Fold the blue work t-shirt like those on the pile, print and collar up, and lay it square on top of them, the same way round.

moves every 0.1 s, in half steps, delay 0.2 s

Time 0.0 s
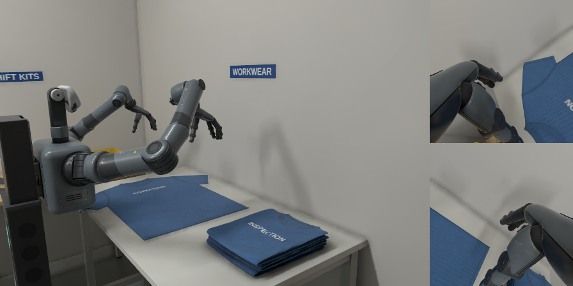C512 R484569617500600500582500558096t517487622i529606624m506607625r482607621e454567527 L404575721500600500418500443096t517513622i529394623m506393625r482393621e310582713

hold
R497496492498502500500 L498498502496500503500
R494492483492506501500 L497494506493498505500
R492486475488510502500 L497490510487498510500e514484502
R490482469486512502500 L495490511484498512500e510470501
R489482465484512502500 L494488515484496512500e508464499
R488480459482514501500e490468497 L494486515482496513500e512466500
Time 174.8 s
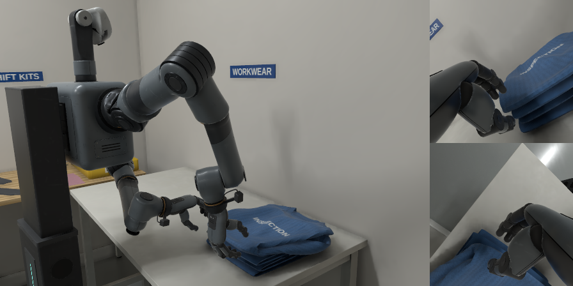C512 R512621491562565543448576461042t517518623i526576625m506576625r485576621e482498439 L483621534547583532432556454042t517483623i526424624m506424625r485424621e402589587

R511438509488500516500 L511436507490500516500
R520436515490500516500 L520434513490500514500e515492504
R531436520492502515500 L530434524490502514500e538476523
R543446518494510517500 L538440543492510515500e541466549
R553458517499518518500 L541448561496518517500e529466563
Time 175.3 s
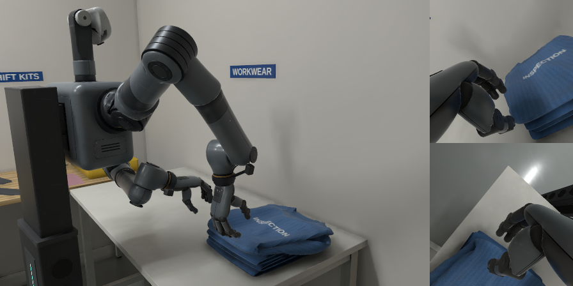C512 R515605493551578535437562454042t517518623i526576625m506576625r485576621e475492438 L486605536534591523424541449042t517483623i526424624m506424625r485424621e403589588

R559464518501522520500 L542452569496520517500e518466568
R557466518501522518500 L540454567496522515500e511470561
R555464517501522518500 L537456563498522514500e505472554
R553466515502522518500 L533462560498522514500
R553470515501524518500 L528468555496522515500
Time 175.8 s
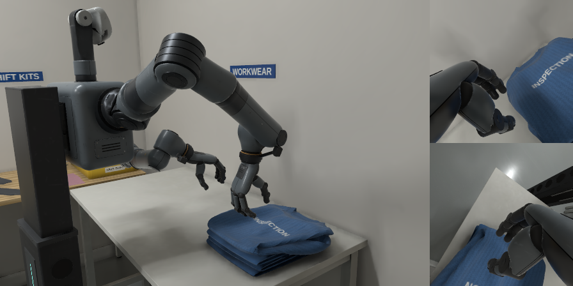C512 R529595498542587526419549467042t517518623i526576625m506576625r485576621e482497440 L497593552522596515411526463042t517483623i526424624m506424625r485424621e408580604

R549474517501524518500 L523476549496522513500
R547474520501522518500 L519484546497524510500
R545476520501522518500 L514488540499526506500e486492528
R544480524501522518500 L509490539499526504500e482494527
R540482525500524516500 L510492541501526504500e482490529
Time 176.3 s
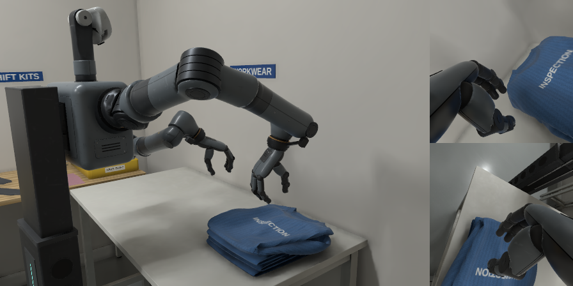C512 R542588502530593520407533486042t517518623i526576625m506576625r485576621e492504445 L502587565513599509402515484042t517483623i526424624m506424625r485424621e406575614

R538486525500526512500 L510492541501526504500e486484532
R538486525501528510500 L509492537499526504500
R536486525501528508500 L509492535499528504500
R536488525501528506500 L509492535499528504500
R536488525501528506500 L507492535499526504500
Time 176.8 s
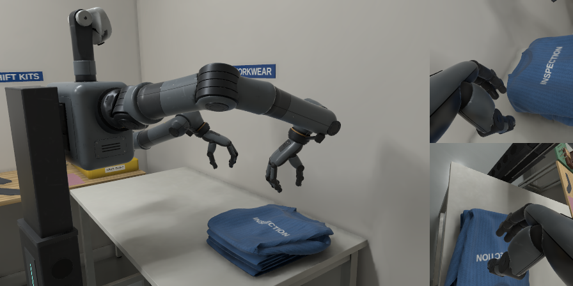C512 R552584509522596514403521509042t517518623i526576625m506576625r485576621e501511453 L505585575511599505401510509042t517483623i526424624m506424625r485424621e403571621

R536488525501528508500 L507494533499526504500
R534490526499528508500 L504494532499526504500
R534490526499528508500e519510532 L504494532499526504500
R534490526501528508500 L504494530499526504500
R532490524501528508500 L502496528499526504500
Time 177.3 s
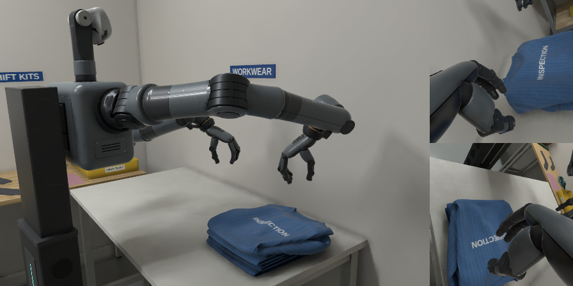C512 R561581516517598509407513535042t517518623i526576625m506576625r485576621e507516461 L507584584507600502406506534042t517483623i526424624m506424625r485424621e402566628

R532492524501528508500 L500496526499528504500
R532494524501528506500 L499496524501526504500
R529496522501528508500 L499496522501526504500
R529496520501528508500 L499496518499526504500
R529496522501528508500 L494500517499526504500
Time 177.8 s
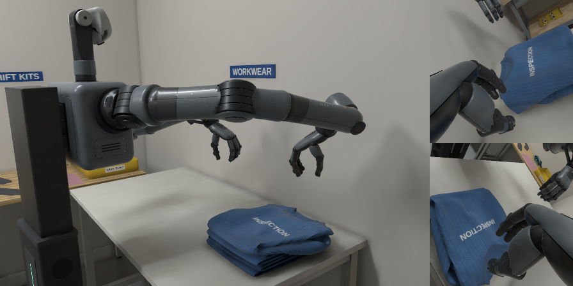C512 R570579522511599506418505558042t517518623i526576625m506576625r485576621e511520470 L507583591503600501417502556042t517483623i526424624m506424625r485424621e403560631

R525498523501526506500 L494498515499526504500
R514498516501516504500 L495500511
L498500502500506502500
hold
R499500496
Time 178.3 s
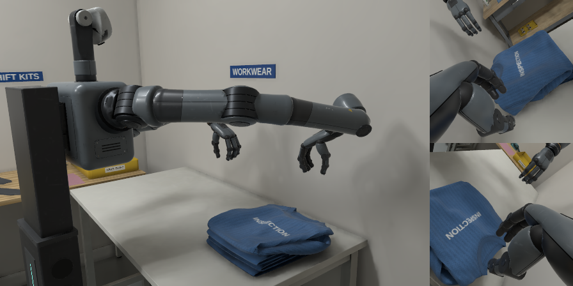C512 R575578526506600505430501571042t517518623i526576625m506576625r485576621e514523476 L506583594500600500428500569042t517483623i526424624m506424625r485424621e405557632

R496502503500502500500 L499500494
R481508535498504500500 L500510472500504498500
R465516567496506501500 L500520445498508498500
R455522583496506501500 L501528435498508498500
R457526581496508501500 L502530439497508496500
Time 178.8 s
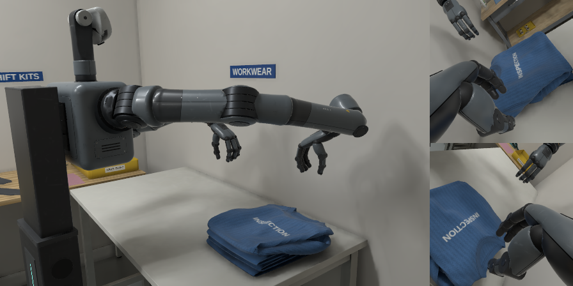C512 R571580533506600503432502573042t517518623i526576625m506576625r485576621e513523475 L506585587500600499430501572042t517483623i526424624m506424625r485424621e406559630

R460532574496508501500 L500532441497508496500
R461536570498508500500 L500534441498510498500
R463540566498508500500 L500538445496510499500
R466542561496508501500 L499540450496510499500
R470544557496508501500 L500540454497508496500
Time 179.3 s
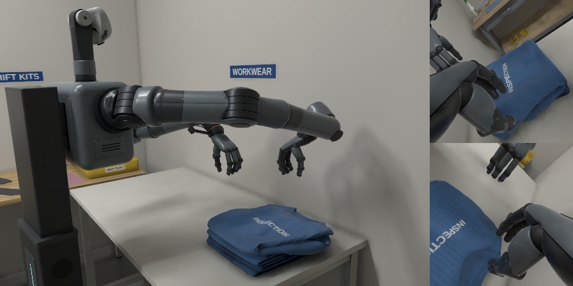C512 R560589553506600499437504578042t517518623i526576625m506576625r485576621e514525479 L506594571502600497437504577042t517483623i526424624m506424625r485424621e409564624

R471546554498508500500 L498542454497510496500
R472550548498508500500 L496544458498508498500
R474552546498506500500 L497546464498508498500
R479554541498506498500 L497550466498506498500
R481558537498506498500e500520528 L496552468498504498500
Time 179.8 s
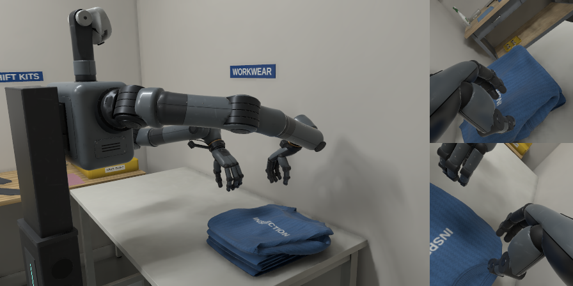C512 R553602566504600495443507582042t517518623i526576625m506576625r485576621e515531486 L506606560504600495443507582042t517483623i526424624m506424625r485424621e410569619

R482566533498506498500 L494556471500504498500
R484572530500506498500 L494560475500504498500
R486578528500504498500 L495564478500504498500
R489576524500504498500 L496562482498504498500
R492548515 L496538488
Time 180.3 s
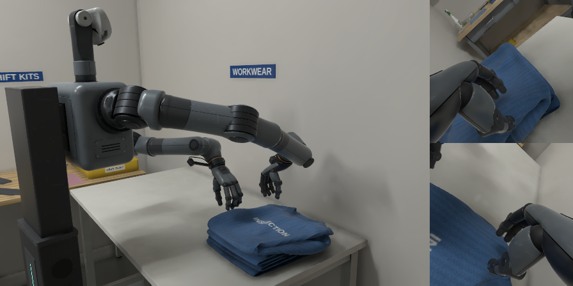C512 R548620575505600493447509585042t517518623i526576625m506576625r485576621e514539495 L505621553505600493447508584042t517483623i526424624m506424625r485424621e409574613

R497516505
R500498498 L498500498
hold
L500500500
hold
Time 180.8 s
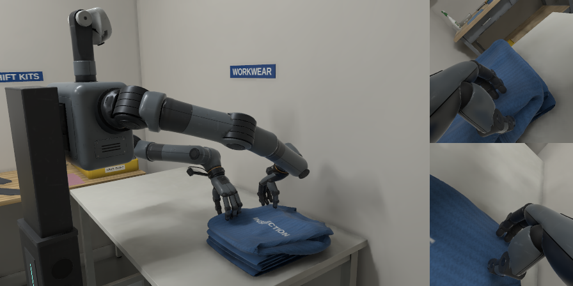C512 R547626577505600493449509585042t517518623i526576625m506576625r485576621e513543498 L504626551505600493448509585042t517483623i526424624m506424625r485424621e409576611

R500502502 L502498502
R498500502 L500498502
R498500502
hold
hold
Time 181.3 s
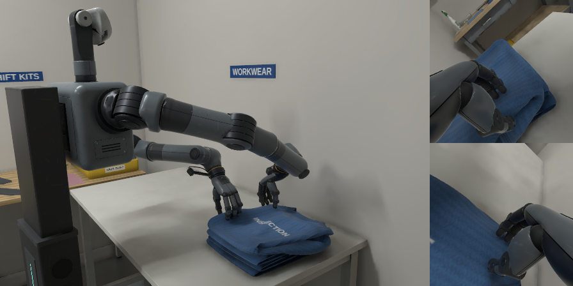C512 R547627577505600493449509585042t517518623i526576625m506576625r485576621e513543498 L504626551505600493448509585042t517483623i526424624m506424625r485424621e409576611

hold
L500502500
R500502500 L500504500
R500506498 L500504500
R500506498 L500504500
R500506500 L500506500
R500506500 L500506500
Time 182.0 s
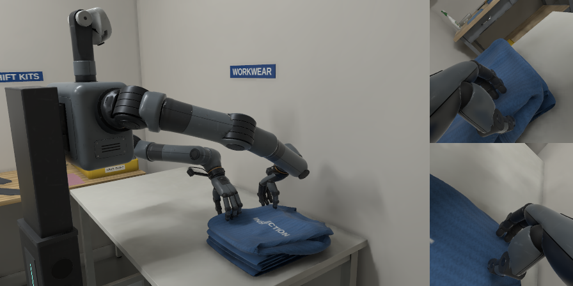C512 R547627577505600493448509585042t517518623i526576625m506576625r485576621e513544498 L505627551505600493448509585042t517483623i526424624m506424625r485424621e409576611

R500506500 L500506500
R500506500 L500506500
R500506500 L500506500
R500506500 L500504500
R500506500 L500504500
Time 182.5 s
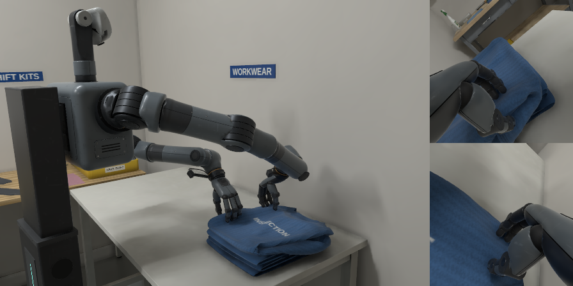C512 R548629577505600493449509585042t517518623i526576625m506576625r485576621e513545499 L505628551505600493448509585042t517483623i526424624m506424625r485424621e409576611

R500506500 L500506500
hold
R500506498 Lm500499500
hold
Ri500501500
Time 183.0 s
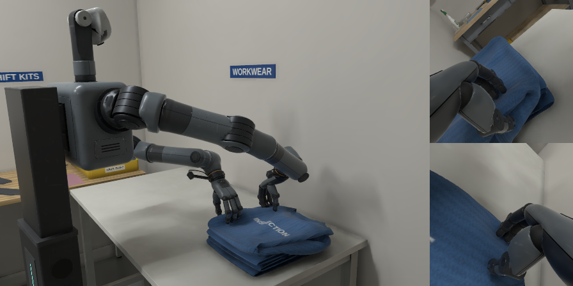C512 R547630577505600493449508585041t517518623i526575625m506575624r485576621e513545499 L505629551505600493448509585042t517483623i526424624m506424625r485424621e409576610

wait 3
L500504500
L500506500495500497500
R502506498i500502500 L500508500491500495500m500501499
L500506502491500493500
R500508498 L500506502491500493500
L500506502491500493500
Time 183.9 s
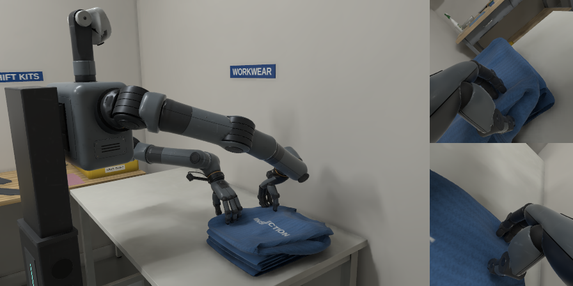C512 R548630577505600493449508585041t517518623i526576624m506576624r485576621e513545499 L505630551509599488448515584042t517483623i526424624m506424624r485424621e407578610

L500506502493500495500t500497500i500501500m500500501r500505500
L500504500t500493500i500503500
Rm500502501 L502504500m500501501
Li500503500m500502500r500503500
L502506500m500502500r500504500
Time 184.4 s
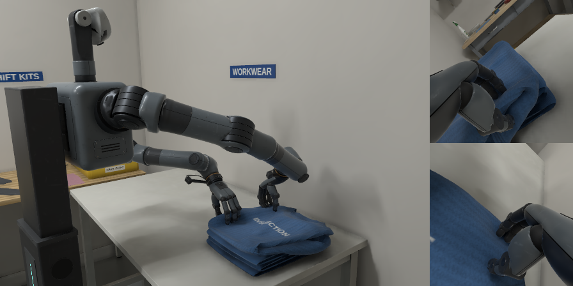C512 R547630577505600494449508585041t517518623i526575624m506575624r485576621e513545499 L505631551512598483449521583036t517478623i526426624m506425624r485428621e405579610

R500508500i500502501 Lt500499500m500502500
Lt499500500
Lr500503500
hold
Lt500501500
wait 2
Rt500502500i500498500m500498500r500498500 Lt500497500i500502500m500501500
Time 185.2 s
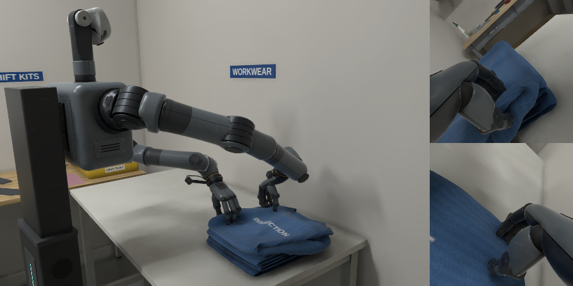C512 R547630577505600494449508585041t517518623i526575625m506576625r485576621e513545499 L505631551513598483449521583035t517479623i526427624m506427624r485431621e405579610

Rt500504500i499495500m500495500r500495500 Lt501488498i499506499m500504500
Ri499494500 L500508502t502478495i499512498m500507499
Rt500504500i499494500m500495500r500495500 Lt503472491i499516496m500510498r500503500
Rt500503500i499494500m500495500r500496500 Lt503476491i499515496m500510497r500504500
R505508493t500503500i499493499m500495500r500496500 Lm500510498r500505499
Rt500503500i499493499m500495500r500496500 Li499513496r500505499
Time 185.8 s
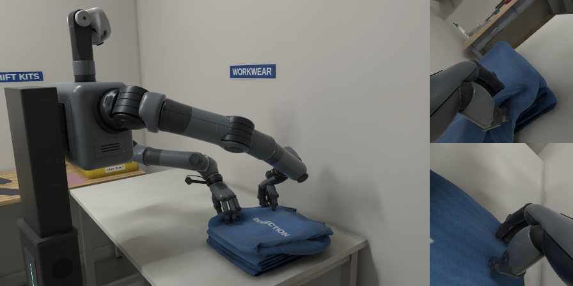C512 R547630578505600494448508585031t517522623i526570625m506570625r485570621e513546499 L505631551513598483449522583013t517462620i525435623m506431623r486432622e405579610

Rt500503500i499493499m500495500r500496500 Lt502484494m500508498
R503508495t500504500m500495500r500496500 Lt502483494i499514496m500509498r500505500
R503508495i500495500m500495500r500496500
Rt500504500i500495500m500495500r500496500 L500508502t503482493i499514496m500509498r500505500
R505510495t500504500m500495500r500496500 Lt503481492i499515495m500509497
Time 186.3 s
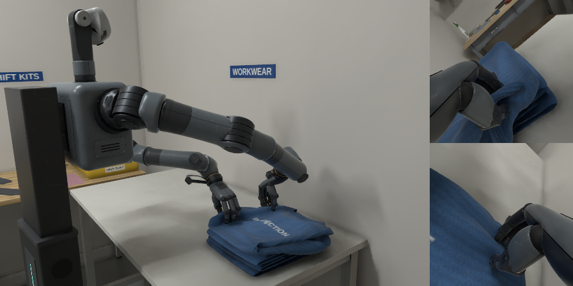C512 R547630577505600494448508585021t517526623i525564625m506563625r486564621e513546499 L505631551513598483449522583010t517462621i525436624m506434624r486435622e405579610

Rt500505500i499494500m500495500r500496500 Lm500509497r500505499
Rt500505500i499494500m500494500r500495500 Lm500509497
Rt500506500i500497500m500494500r500495500
R505510495t500506500i500499499m500494500r500495500 L500508502t503480492r501507497
Rt500507500m500494500r500495500 L498510502
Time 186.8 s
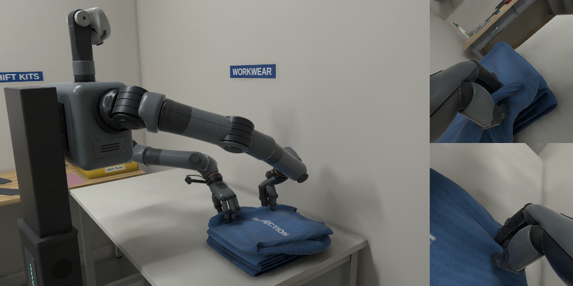C512 R547630578505600494448508585012t517530624i525560626m506556625r487557621e513546499 L505631551513598483449522583009t517462621i525437624m506435624r486437622e405579610

R503508495t500507499m500494499r500495500 Li499515495m500509497
Rt500508499m500498499r500495500 Lr500504498
Rt501508498i500496499m500497498
Rt502519494i499490497m500494497 L500508502i499516495r500504499
Rt504528488i499484494m500490495r500499500 Lt503480491m500509497r500503499
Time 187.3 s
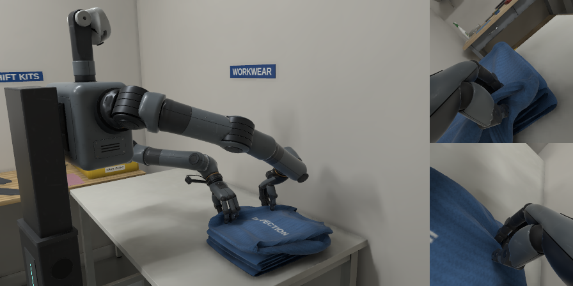C512 R547630577505600493448508585005t516534624i525560625m506553625r487550621e513545499 L505631551513598483449522583009t517461621i525437624m506436624r486439621e405579610

Rt504530486i499483493m500489495r500499500
Lt503479491r500504499
R502508500 Li499516494m500510497
Rr500499500
Rt505530487
L499510504
hold
Rm500488494
Rt505530486
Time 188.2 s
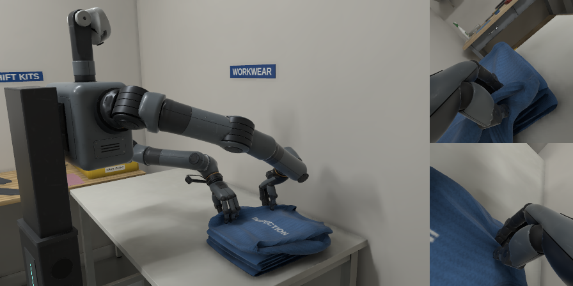C512 R547630577506600493449509585001t516537623i524556624m506553625r487549621e513545499 L505631551513598483449522583008t517462621i525437624m506436624r486439621e405579610

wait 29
R504502497496500501500 L502502500498500502500
R505494493494498499500 L504492497
R509482491492498497500 L505482495496500501500i499517494
R510472486489500493500i499485494 L509472489494500497500t503479491r500504499
R512460484487502492500 L512462482491500493500m500509497
R513454480486502490500 L513456478489500491500
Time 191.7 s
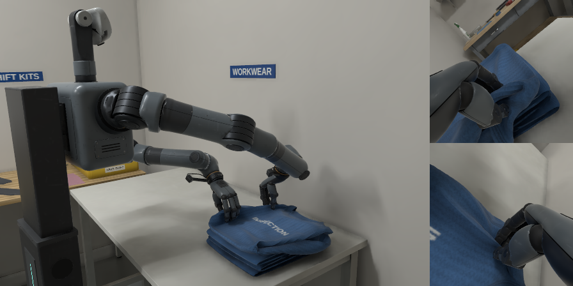C512 R549627576507599488448514584001t516537623i524556624m506554626r487549621e514541499 L506628550513597480449524583007t517461621i525438624m506437624r486440621e405579610

R513454480486500490500m500487494r500498500 L515456478489500493500t503478491r500504499
R513464480489500491500 L515464480491500495500
R511478488494500497500 L511478488m500509496
Rr500499499 Li499517494r500505498
hold
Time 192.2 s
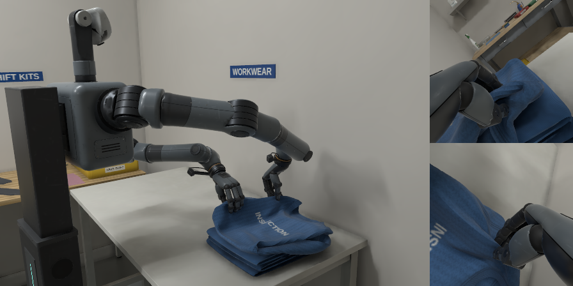C512 R552617570516596477450527582001t516537624i524555624m506553626r487548622e516532496 L510618544518594472451533580006t517461621i525438625m506438625r486441621e407578609

Lm500510496
Li499518493
hold
Lt504478490
L498502498
hold
L498500500
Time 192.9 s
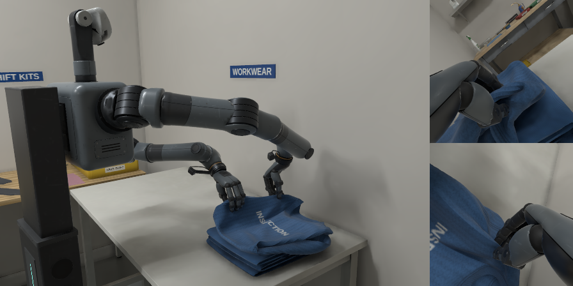C512 R552617570515596477450527582001t516537624i524555624m506553626r487548621e515532496 L510617544518594472451533580006t517461621i525438625m506438625r486441621e407578609

hold
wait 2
R507472489493500493500 L510470484495500495500
R515444476486500490500 L520442471490500489500
R522432467484500488500 L525432462488500489500
R524438458484500490500 L527440460489500491500
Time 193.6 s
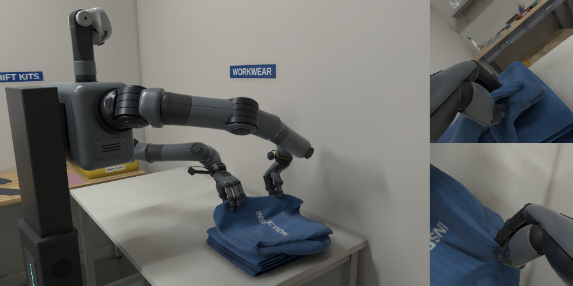C512 R554613569518595474451532581001t516537624i524555624m506553626r487548621e516528495 L511613542520593470452537580006t517461621i525438625m506438625r486441621e408578608

R528444458484500490500 L528446458489500491500
R529452460484500490500 L529452460489500491500
R524464466487500492500 L525464464491500493500
R520472473491500493500 L520474473493498495500
R510484484494500497500 L512484484
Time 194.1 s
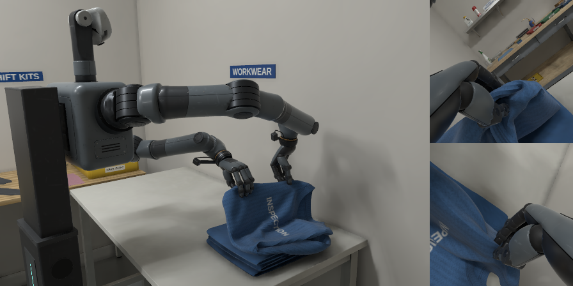C512 R561598557527588461454547576001t516537624i524555624m506553626r487548621e516518491 L518599531527588460455548576006t517461621i525438625m506438625r486441621e415576603

hold
R500500500
R500500502
hold
hold
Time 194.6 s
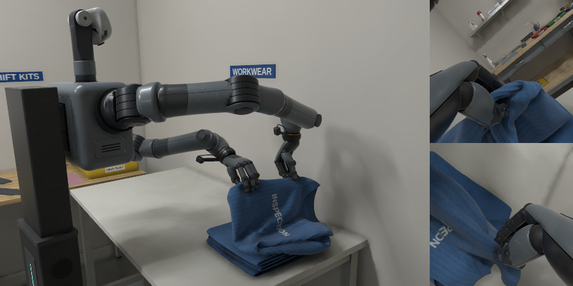C512 R563595554529586458455551574001t516537624i524555624m506553626r487548621e516517491 L521596528528587459455550574006t517461621i525438625m506438625r486441621e416575602

hold
hold
R500500498 L500500498
hold
hold
hold
